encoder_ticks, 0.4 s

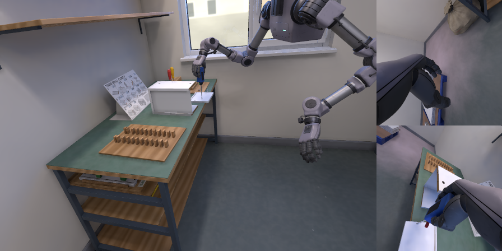R joints 14 24 112 48 -92 -29, 502 -298 1020, 1 0 -100, 70 72 0, 36, tips 14 21 124, 23 72 125, 5 72 126, -13 71 121, -32 67 110. L joints -52 24 105 -39 -55 60, 108 502 816, -31 47 -83, -88 -48 6, 65, tips 15 -6 124, 24 -87 125, 5 -87 125, -14 -86 122, -36 -87 109. Torso joints 559. Base. Camera 640 1208 1417, 0 -88 -47, -99 6 -11
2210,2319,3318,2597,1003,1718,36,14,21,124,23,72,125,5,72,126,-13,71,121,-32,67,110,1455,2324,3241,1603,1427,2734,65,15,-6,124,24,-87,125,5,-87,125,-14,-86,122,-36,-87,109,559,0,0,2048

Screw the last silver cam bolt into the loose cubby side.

2208,2316,3321,2594,1002,1718,21,18,60,109,22,52,119,5,60,122,-13,64,119,-32,67,110,1456,2323,3240,1602,1428,2734,65,15,-7,124,24,-87,125,5,-87,125,-14,-87,122,-37,-87,109,559,0,0,2048
